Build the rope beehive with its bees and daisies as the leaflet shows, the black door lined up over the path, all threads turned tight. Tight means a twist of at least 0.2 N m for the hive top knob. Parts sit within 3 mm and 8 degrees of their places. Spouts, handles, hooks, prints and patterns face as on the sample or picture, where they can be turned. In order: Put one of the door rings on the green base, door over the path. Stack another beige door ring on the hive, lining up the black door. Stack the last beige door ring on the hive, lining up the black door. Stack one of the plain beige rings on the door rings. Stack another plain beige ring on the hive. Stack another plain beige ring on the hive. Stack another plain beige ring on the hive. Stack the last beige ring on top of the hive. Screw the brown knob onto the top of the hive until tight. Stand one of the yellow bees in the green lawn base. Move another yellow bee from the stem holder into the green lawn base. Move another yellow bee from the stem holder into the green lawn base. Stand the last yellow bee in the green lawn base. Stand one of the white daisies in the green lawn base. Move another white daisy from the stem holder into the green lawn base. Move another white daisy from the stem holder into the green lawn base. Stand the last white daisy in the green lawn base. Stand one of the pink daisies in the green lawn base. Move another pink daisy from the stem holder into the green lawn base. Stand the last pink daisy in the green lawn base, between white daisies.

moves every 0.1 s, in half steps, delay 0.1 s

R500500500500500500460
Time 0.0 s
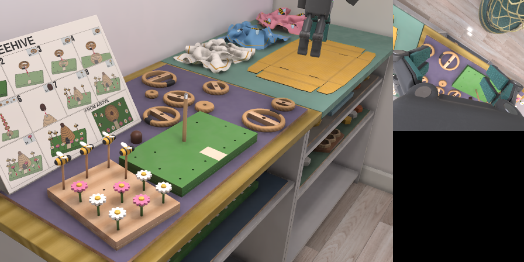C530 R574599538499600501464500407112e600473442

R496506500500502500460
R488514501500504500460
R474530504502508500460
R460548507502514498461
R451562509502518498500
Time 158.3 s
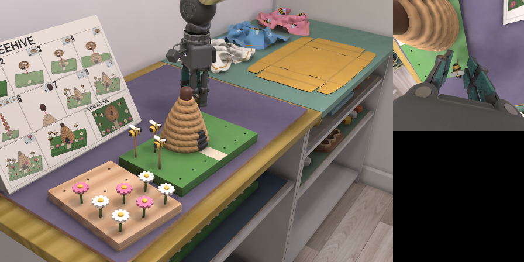C530 R503636536500600497463502593038e577493494

R500496500
hold
hold
hold
R500484498
R500466498e518484497
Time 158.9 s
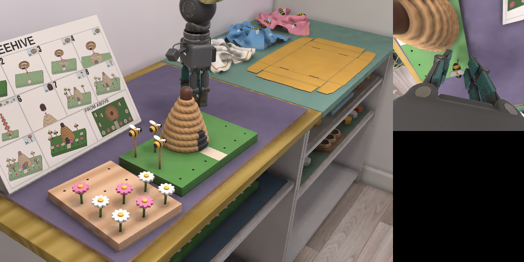C530 R503635536500600497463502593038e577492494

R500436496500496500500e531472490
R497416490500494500500e541466477
R490406471502492500500e542464463
R484410449502492500504e535464453
R479430425500490500500e520472444
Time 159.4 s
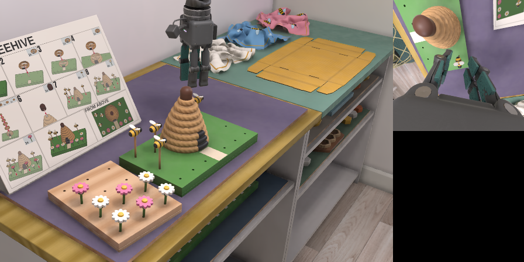C530 R502615532499600498459501591038e587483486

R472456410500490500500e506482441
R469480398500490500500e494490442
R467496394500492500500e486496445
R469508396500492500500
R467516396500492500500
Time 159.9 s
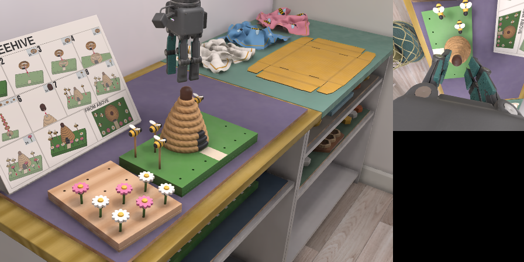C530 R494607506499600499451501587042e585481470

R467520396498492500500
R469524396498492502500e477510456
R469530400500492502500e475512458
R471536402500492500500
R472550408500492500500
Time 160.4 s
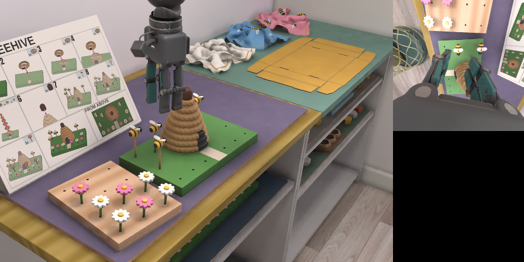C530 R484614479499600499444500583042e577484456

R474562418498492502500
R482576437498492502500
R487580459500492500500e453536493
R494566478500494500500e462530503
R497542492
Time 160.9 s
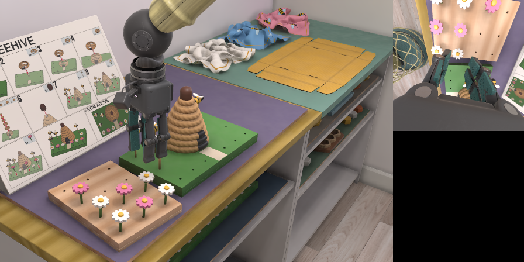C530 R479632461499600500438500579042e565493450

R502518500
hold
R500500500
hold
R500502500
R500508500
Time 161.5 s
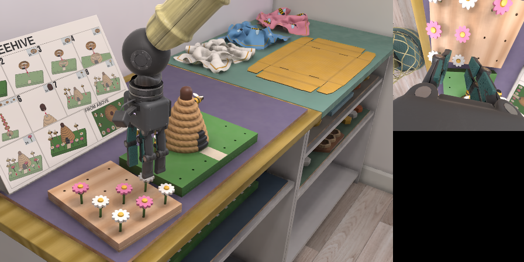C530 R479636461499600499438500578042e564494450

R500514500
R500524500
R500530500
R500526500
R502518500
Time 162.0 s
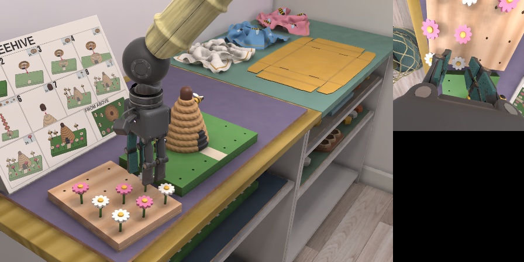C530 R479642461499600499438500578042e561497450

R502510500
hold
hold
R500498500500500502476
hold
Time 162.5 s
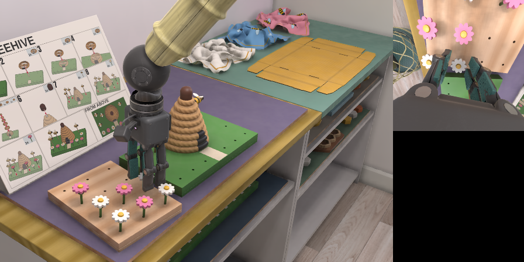C530 R479644461499600499438500578041e560497450

hold
hold
hold
hold
R500486498
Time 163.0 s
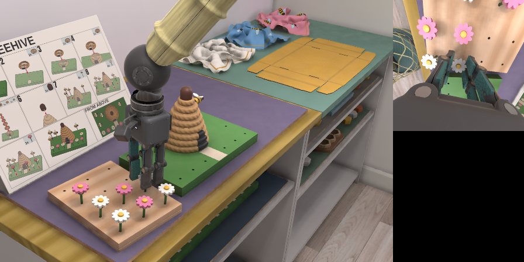C530 R479644461498600499438499578028e560497450

R500468500
R502438504498496498500
R507414512498494498500e547460517
R516404527500494498500e558454524
R527408542500496498500
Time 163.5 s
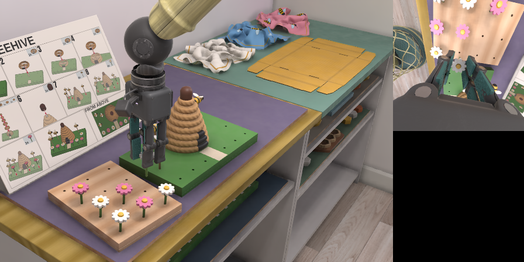C530 R481626464499600499435500576028e570489452

R536422560498494498500
R543438573498494498500
R552456585500494496500
R554468588500494496500e548476557
R554480588500494498500e544482563
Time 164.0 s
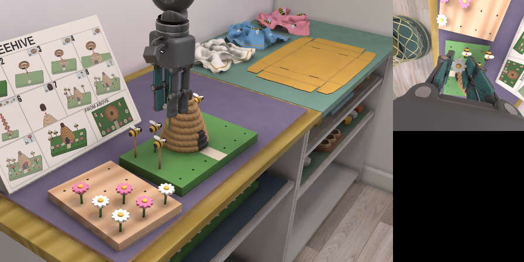C530 R493610483500600497431502573028e586479466

R557488594500494498500e542486559
R557492594500494498500e540490557
R557492592500496498500e540492555
R557498592502496498500e538496555
R559504592502494496500
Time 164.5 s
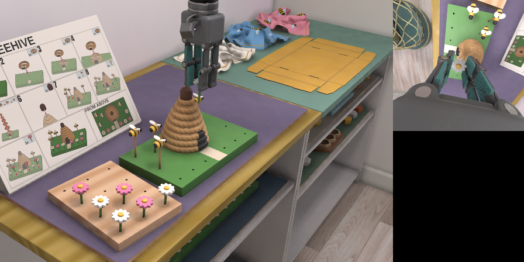C530 R509608509502600496428504569028e598477482

R556516590500492496500
R552530587500494498500
R545554577500494498500e504518560
R539572563500494498500e488526559
R527586544502494498500e471532550
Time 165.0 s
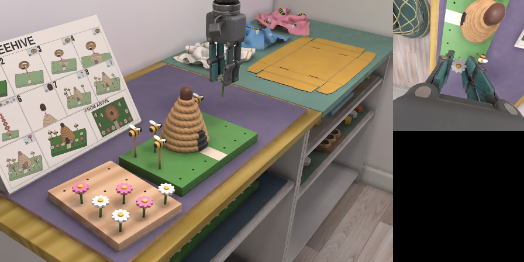C530 R523620531504600495424506565028e602480499

R514586523502494498500
R507566510
R502542502500498500500
R502518498
R500506498
